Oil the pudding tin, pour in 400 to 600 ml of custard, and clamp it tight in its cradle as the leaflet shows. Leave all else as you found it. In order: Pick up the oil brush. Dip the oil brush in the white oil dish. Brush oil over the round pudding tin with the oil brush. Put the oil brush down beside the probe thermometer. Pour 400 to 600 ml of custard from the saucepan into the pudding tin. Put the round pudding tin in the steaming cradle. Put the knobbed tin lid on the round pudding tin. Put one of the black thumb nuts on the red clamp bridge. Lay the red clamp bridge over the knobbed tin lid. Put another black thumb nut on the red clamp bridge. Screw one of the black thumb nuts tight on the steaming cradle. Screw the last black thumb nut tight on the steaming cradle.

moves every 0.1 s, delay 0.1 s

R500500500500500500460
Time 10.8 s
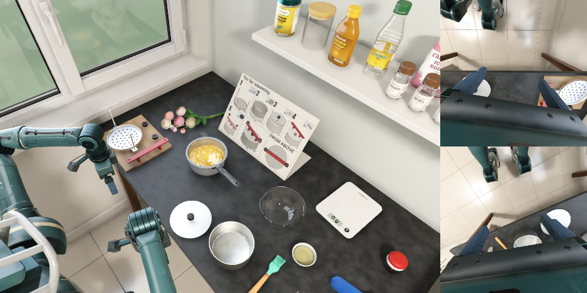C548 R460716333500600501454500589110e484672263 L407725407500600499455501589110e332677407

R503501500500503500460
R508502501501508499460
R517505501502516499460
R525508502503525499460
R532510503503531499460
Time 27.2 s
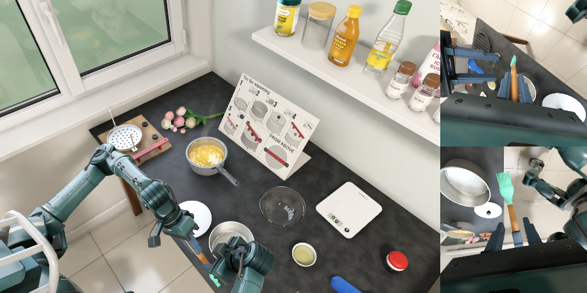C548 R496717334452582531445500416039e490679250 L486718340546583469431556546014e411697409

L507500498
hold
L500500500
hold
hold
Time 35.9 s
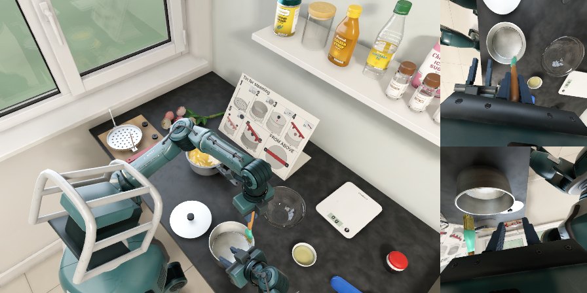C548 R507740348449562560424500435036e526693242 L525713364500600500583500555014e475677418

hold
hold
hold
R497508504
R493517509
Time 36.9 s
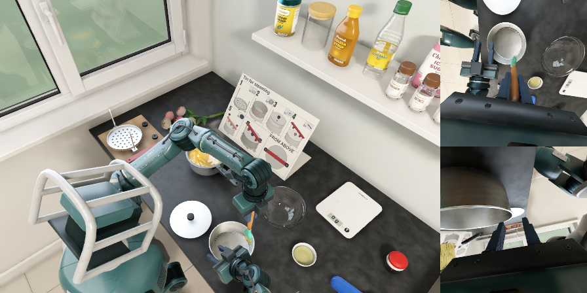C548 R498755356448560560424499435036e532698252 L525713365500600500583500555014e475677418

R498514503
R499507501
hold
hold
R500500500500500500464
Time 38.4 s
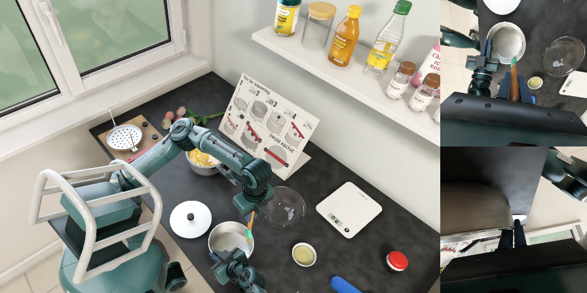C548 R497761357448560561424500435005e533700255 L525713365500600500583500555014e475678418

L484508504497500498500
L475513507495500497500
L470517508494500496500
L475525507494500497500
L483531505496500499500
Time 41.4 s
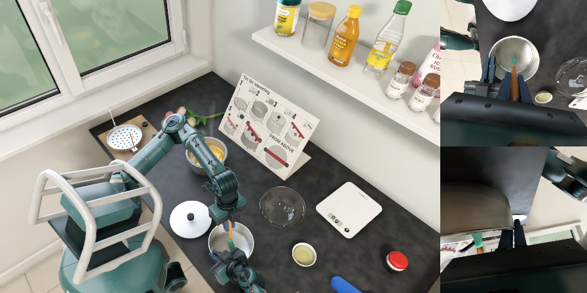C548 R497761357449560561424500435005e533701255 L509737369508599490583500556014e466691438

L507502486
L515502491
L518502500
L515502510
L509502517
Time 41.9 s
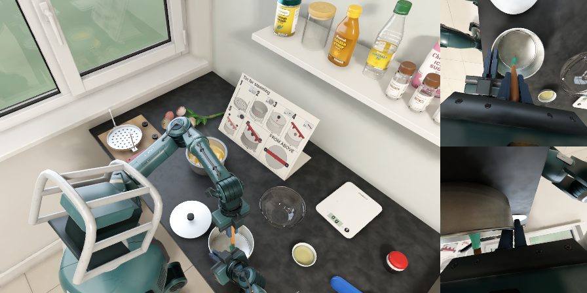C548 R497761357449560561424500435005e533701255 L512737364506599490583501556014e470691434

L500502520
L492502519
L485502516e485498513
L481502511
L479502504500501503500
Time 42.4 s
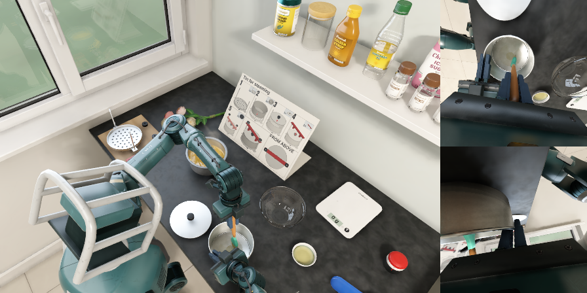C548 R497761357449560561424500435005e533701255 L512737372507599489583500556014e465692439

L481502496498501506500
L491503488496501509500
L501504481496501511500
L510504475506501514500
L514504473516501514500
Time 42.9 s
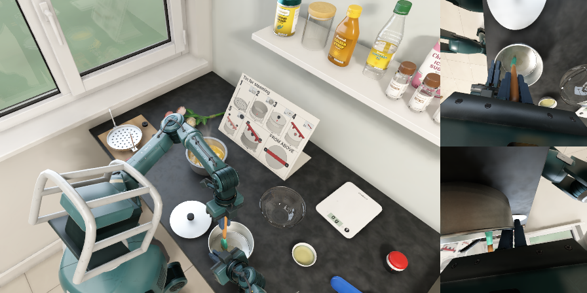C548 R497761357449560561424500435005e533701255 L506737369498599486583510555014e465693439

L514503477515501505500
L514502484508500495500
L519502493504500491500
L524502500505500494500e506493486
L523502510506500498500
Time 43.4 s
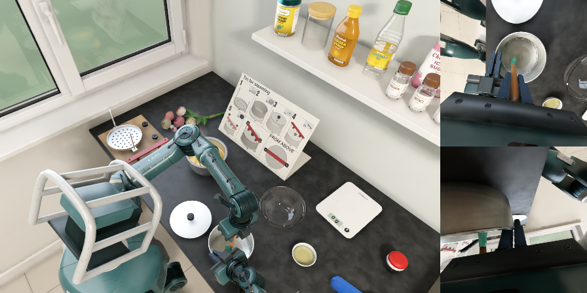C548 R497761357449560561424500435005e533701255 L513737360491599505583504556014e478687421

L518502519
L508502527497500496500
L498503532490500492500
L486502532487500490500
L477502527487500491500
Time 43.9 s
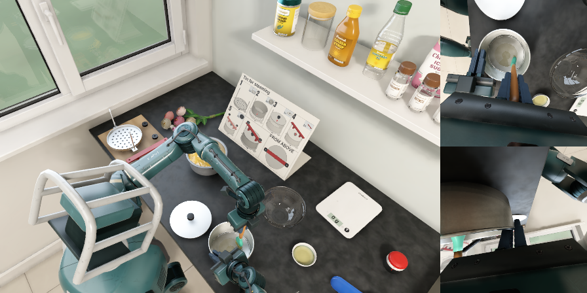C548 R497761357449560561424500435005e533700255 L520737369498600503583500556014e475688427

L470502520491500495500e463509538
L466502513496500500500e471503525
L464503504497501506500e482502514
L469504495495501511500
L486506486491501516500
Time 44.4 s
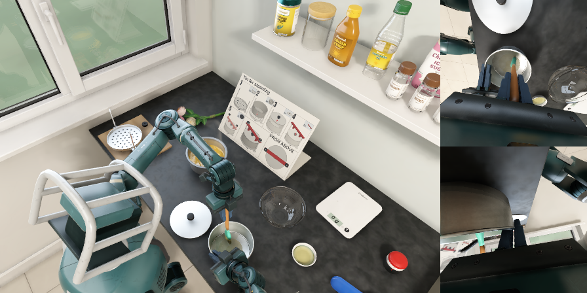C548 R497761357449560561424500435005e533700255 L506737378505599488583502556014e458692445

L505508479490502519500
L518510474494502520500
L521511475500502517500
L515509482502501510500
hold
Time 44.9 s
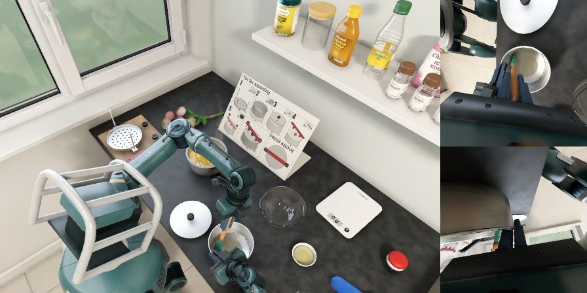C548 R497761357449560561424501436005e533700255 L507738368475595480579533552014e471696435

L501505498499500499500
hold
L500505499
L500504497500500498500
L504503486506500497500
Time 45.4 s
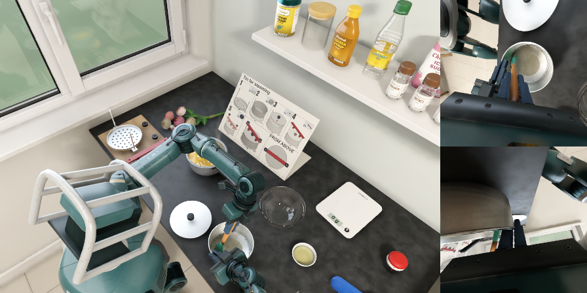C548 R497761357449560561424500435005e533700255 L509739367471594481578535552014e473696432

L508500475511501495500e516482471
L508499477507499485500
L507498488500498477500
L519500493501499485500
L534502491508501501500
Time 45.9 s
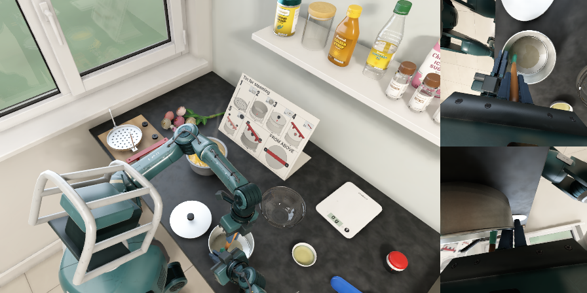C548 R497761357449560561424500435005e533701255 L511737359487599489582517555014e476690427

L543503488513501512500
L535502497512501506500
L522500512510501496500
L510500525508501489500
L500500530506500489500e486488524
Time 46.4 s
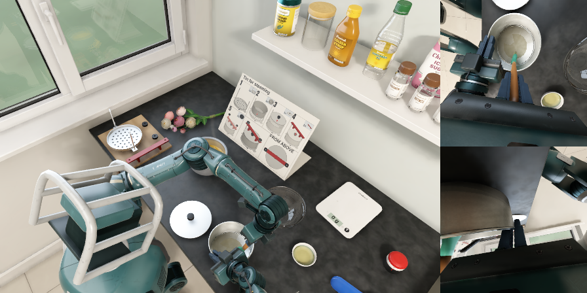C548 R497761357449560561424500435005e533700255 L527737358482598506582512556014e485689409

L493501534500500491500e479493538
L487502537492500491500e470502552
L482502537487500491500
L476502534486500491500
L470502527490500494500
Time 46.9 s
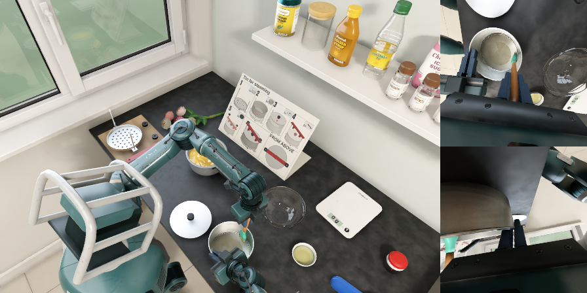C548 R497761357449560561424500435005e533701255 L523737375501600499583500556014e471688431

L465501520
L464502509500500502500
L464502500501500504500
L469502490499501507500e493497504
L477503482496501510500
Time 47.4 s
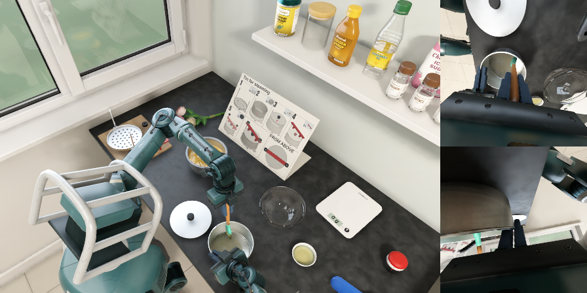C548 R497761357448560561424501435005e533701255 L506737382507599489583501556014e455692447

L492505476493501514500
L507507475490501517500
L506506485493501510500
L496504500500500498500
L491502514505499490500
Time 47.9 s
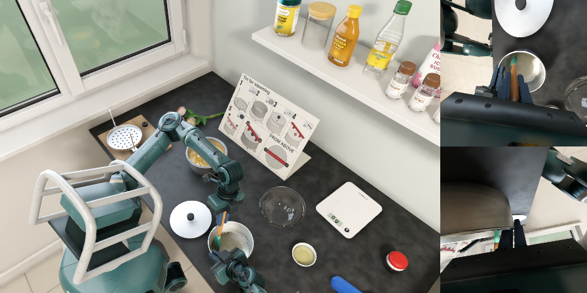C548 R497761357448560561424500435005e533700255 L503737373488597479581522554014e462693442

L497501523509499488500
L510501523509499490500
L523502520507500493500e499495499
L533502511504500496500
L538502501
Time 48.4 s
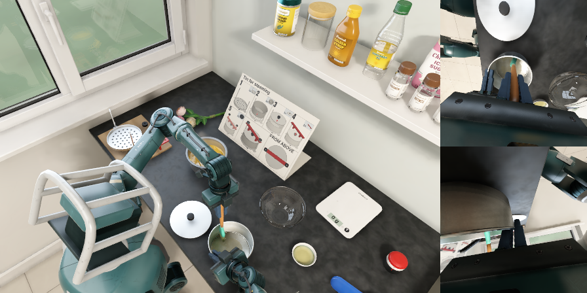C548 R497761357449560561424500435005e533701255 L505737382504599488583504556014e455691447

L537502489504500500500
L535502480506500502500
L530502471512500506500
L525502465517500510500
L519501461514500511500e539488436
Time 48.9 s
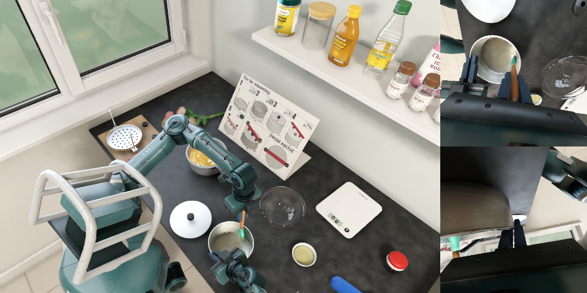C548 R497761357449560561424500435005e533701255 L522737376501600498583500556014e470689433

L513502462506500508500
L504502465499500505500
L495502466496500505500
L491505476492499511500
L492507488487498519500
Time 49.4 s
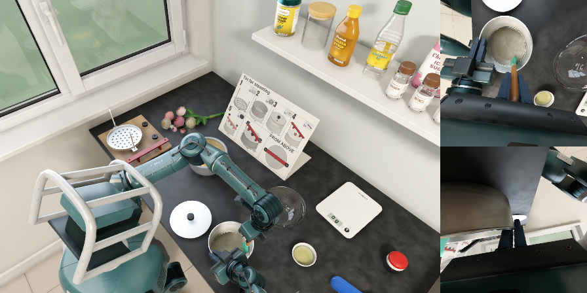C548 R497761357449560561424500435005e533700255 L527737359487599510583505556013e483686410

L495508498488499517500
L497506499493500509500
hold
hold
L483502504497499495500
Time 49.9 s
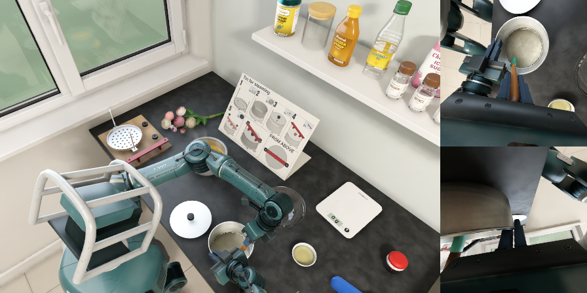C548 R497761357449560561424500435005e533700255 L524738356468595496578528555013e486693409

L465502509495499489500e476492548
L457502514493499489500
L468506518493499500500
L483509522492500510500
L487508525491500506500
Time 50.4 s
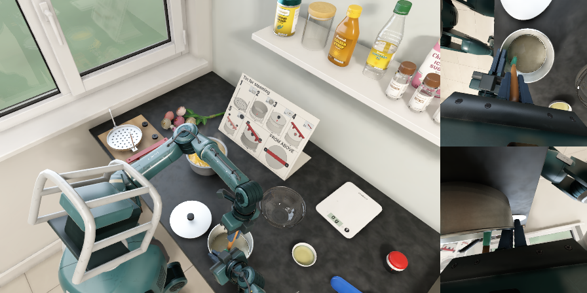C548 R496761357449560561424501435005e533700255 L511738361481597487581523555013e475692428

L483505526491499495500
L477502526499499486500
L478499526508499484500
L488498525513499484500e474486516
L499499519514497489500e488484504
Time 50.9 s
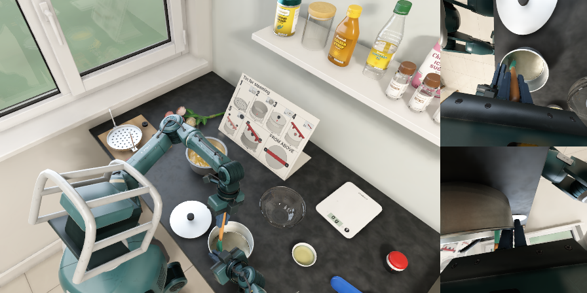C548 R497761358449560561424500435005e533700255 L502738373491597477582520553014e460696444

L509497500520491503500e523474473
L513495479528483516500
L514496471522479524500
L512501477508478526500e536497452
L510505488490483522500e515508483
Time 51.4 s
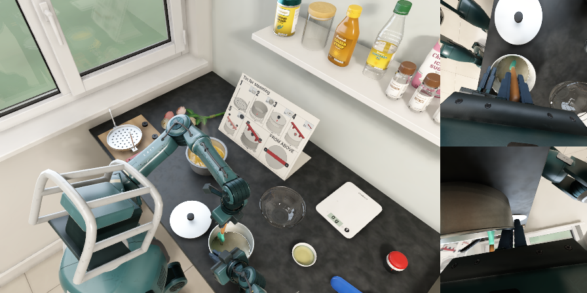C548 R497761357449560561424501435005e533700255 L506736371481598511569506572013e473684427

L509506493478490515500e502518508
L504504497472494503500e488524530
L499502497472494493500e478525540
L501498494479495484500
L507494490489496478500
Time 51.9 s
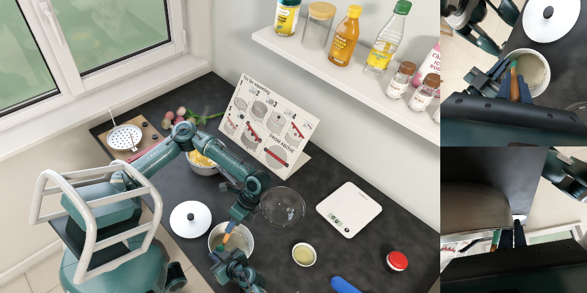C548 R497761357449560561424500435005e533700255 L509738367465590474551541575014e472693432

L514493485498496476500
L518492486505496478500
L519494489509497480500
L518495494512498481500
L513497501513498483500
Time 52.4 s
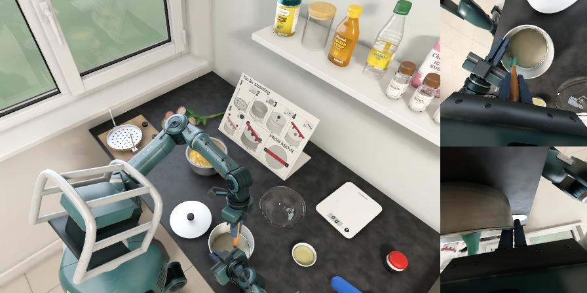C548 R497761357449560561423501436005e533700255 L515736362501597475559520579014e468688435

L510498506515498486500
L508499512516498490500
L507498515516498495500
L504499519515498500500
L502499520514498504500
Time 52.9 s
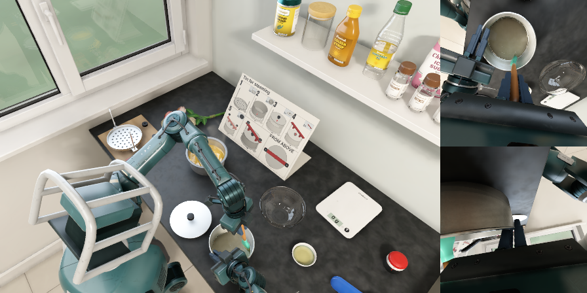C548 R497761357449560561423501436005e533700255 L520735366520598502557487581014e469679429

L493499519513499507500e502490489
L485499515511499510500e499486489
L477501509508499513500e499488490
L473502505507498516500
L475501498502498516500
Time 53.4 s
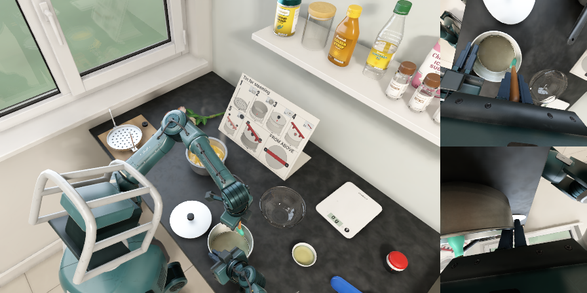C548 R497761358448560561424501435005e533701255 L515734374505598520558481579014e469674424

L478501495498498517500
L486503491494498518500
L495504487492498519500
L503506487487497519500
L507507490481497519500
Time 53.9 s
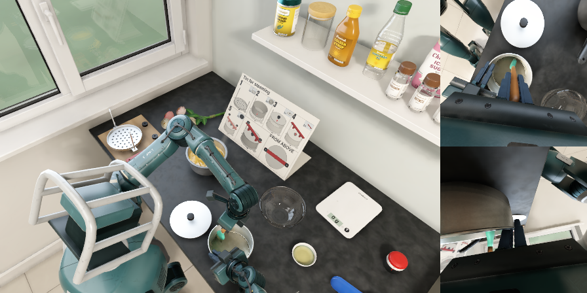C548 R497761357448560561424501435005e533701255 L507735370476596514558503581013e474679422

L506506495484497513500
hold
L499500498
L499500499499500502500
hold
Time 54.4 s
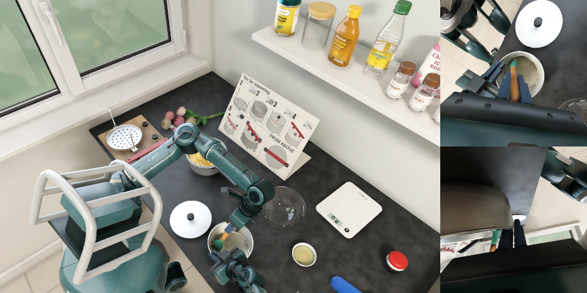C548 R496761357448560560424500435005e533701255 L509737368460592496553527580014e477687423

L498500500500501502500
L493498504505509496500e496489499
L487495510510521489500e491480501
L489494516511527485500e487480505
L496494519508529486500e487487509
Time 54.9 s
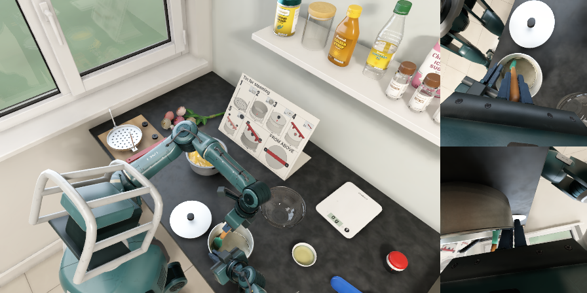C548 R497761357448560561424500435005e533700255 L507737369467594506565518574014e475683423

L506496518505528488500e489493509
L513498514504528489500e492496508
L518499509503525489500
L520499504501520488500
L521499500497513487500
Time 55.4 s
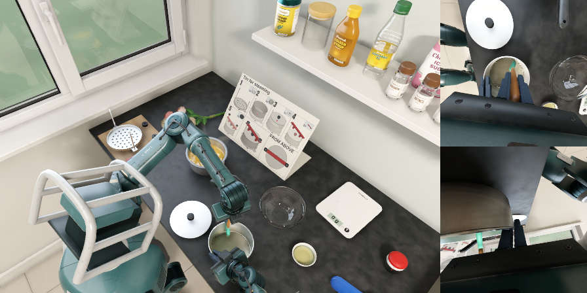C548 R497761358449560561424500435005e533701255 L510735377498597522594494534013e470679428

L521499497494506486500
L519499492491502488500
L517498486488501490500
L510499480484501494500
L502500475481501498500
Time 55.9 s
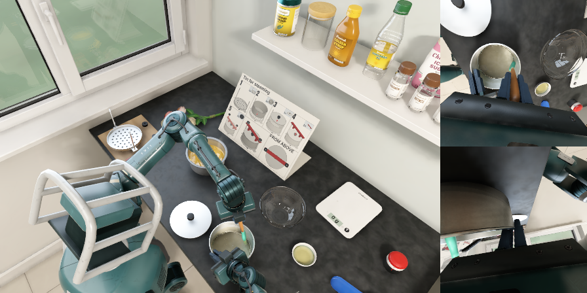C548 R497761358449560562423501436005e533700255 L519735374518598508595481523014e468683432

L495501475481502505500
L494501476482502510500
L487503483482501509500e495516512
L478505491482501506500
L483506501485502514500
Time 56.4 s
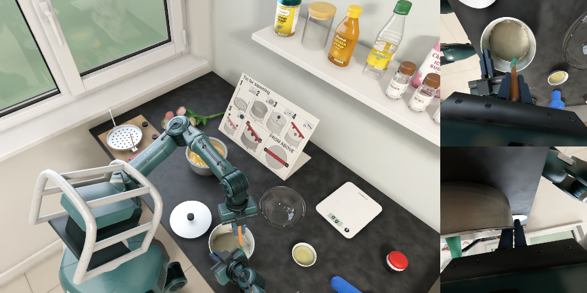C548 R497761357449561561423501436005e533700254 L516735363508597479597497525014e468691436

L496507506488504528500
L507510508494506537500
L507512508500508539500
L497505502512507528500
L486495495524507513500e519478464
